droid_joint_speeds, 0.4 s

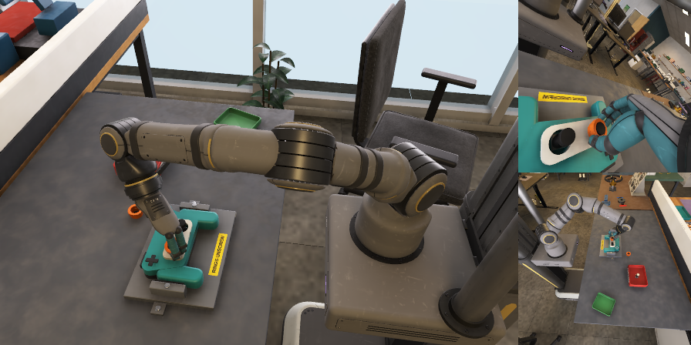R joints 142 -56 123 74 65 106 -150, 474 113 945, 0 0 -100, -65 76 0, 25, tips 14 21 104, 20 59 105, 5 59 105. Torso joints 546. Base. Camera 263 524 1560, 8 -71 -70, -99 -13 1

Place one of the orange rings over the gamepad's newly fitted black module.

[0.00, 0.00, 0.00, 0.00, 0.00, 0.00, 0.00, 0.61, -0.002, -0.058, 0.016, 0.004, 0.035, 0.008, -0.001, 0.032, 0.009, 0.000, 0.000, 0.000, 0.000]
